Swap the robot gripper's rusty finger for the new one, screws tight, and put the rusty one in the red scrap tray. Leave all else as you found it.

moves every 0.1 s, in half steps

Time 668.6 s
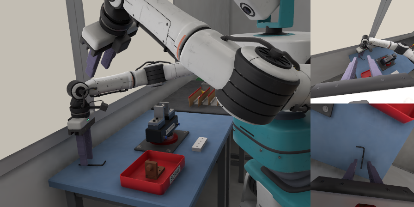C516 R430619488499600500484499401040e497550525 L460529436460563566567471568040e531523343

R474464498482502523500
R466466498473502534500
R463458495465504547500
R470438493460502553500
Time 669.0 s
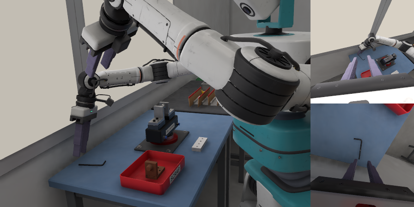C516 R423611487474595482485477404040e503551542 L460529436460563566567471568040e531523342

R486410490462500550500
R501392489466498545500
R513388489471496539500 L500500500
R518404490478496528500
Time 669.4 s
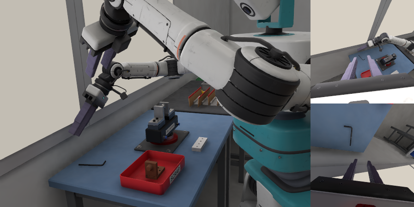C516 R423589485444573460499451413040e518550560 L460529436460563566567471568040e531523343

R516432491485496518500
R508462493492498509500
hold
R500498500
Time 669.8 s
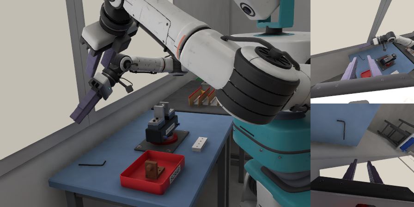C516 R425579484439564454504445417040e522549564 L460529436460563566567471568040e531523343

hold
hold
hold
hold
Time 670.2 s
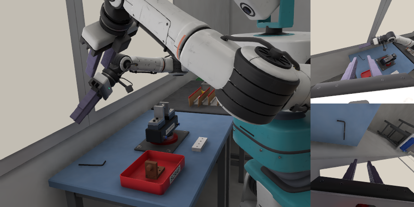C516 R425579484439565454504445417040e522549564 L460529436460563566567471568040e531523343

hold
hold
hold
